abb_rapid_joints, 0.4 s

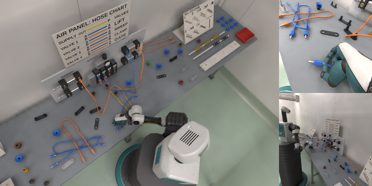R joints -24 18 119 33 -53 16, 332 -214 863, 2 44 -90, 100 -5 0, 0, tips 17 36 106, 19 54 107, 7 44 63, -10 41 57, -21 40 52. Torso joints 462. Base. Camera 245 167 2301, -1 -44 -90, -97 -21 11
MoveAbsJ [-23.7,18.5,119.5,32.9,-53.1,15.6], vmax, fine, tool0;
g_MoveTo 0.0;
Set_thumb [17.2,36.1,105.6];
Set_index [18.9,53.9,107.4];
Set_middle [6.7,44.4,63.3];
Set_ring [-10.3,41.3,57.0];
Set_little [-21.4,40.1,51.8];
Set_torso [462.2];
Set_base [0.0,0.0,0.0];

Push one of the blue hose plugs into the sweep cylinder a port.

MoveAbsJ [-24.4,21.6,125.6,32.3,-56.6,21.1], vmax, fine, tool0;
Set_thumb [17.8,41.3,103.0];
Set_index [19.6,48.7,104.7];
Set_middle [6.7,44.5,63.1];
Set_ring [-10.4,41.9,56.4];
Set_little [-21.0,40.2,51.6];
